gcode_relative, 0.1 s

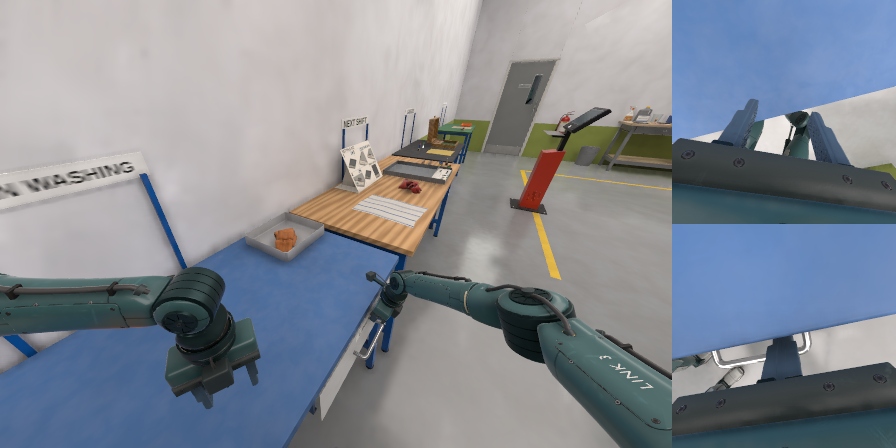R 605 -126 737, 18 28 -94, 85 -53 0, 0. L 308 175 950, -1 0 -100, 47 -88 -1, 60. Base. Head 0 30. Camera 120 0 1375, 87 0 -50, 0 -100 0

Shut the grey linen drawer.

T1 G91 G1 X-0.2 Y1.2 Z0.0 A0.0 B0.0 C0.0 S1.2
